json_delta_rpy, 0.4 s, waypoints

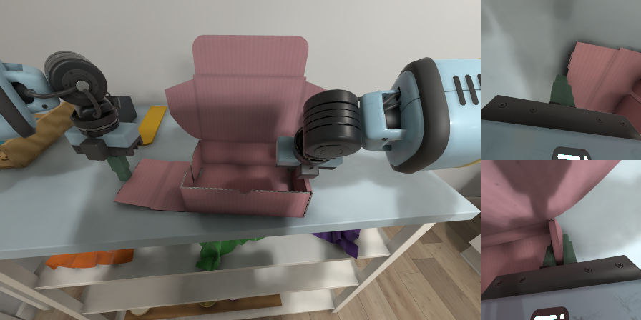R 576 -126 25, 55 -4 -84, -7 -100 0, 9. L 552 258 25, 0 1 -100, -6 -100 -1, 0. Base. Head 0 40. Camera 231 0 333, 77 0 -64, 0 -100 0

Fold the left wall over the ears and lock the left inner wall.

{"right": {"position": {"x": -0.1, "y": 1.7, "z": -4.0}, "rotation": {"roll": 0.5, "pitch": 0.0, "yaw": -0.2}, "grip": 0.06}, "left": {"position": {"x": -1.1, "y": -31.1, "z": 37.7}, "rotation": {"roll": -0.5, "pitch": 0.0, "yaw": -0.1}, "grip": 0.04}, "base": {"forward": 0.0, "left": 0.1, "turn_left": 0.0}}
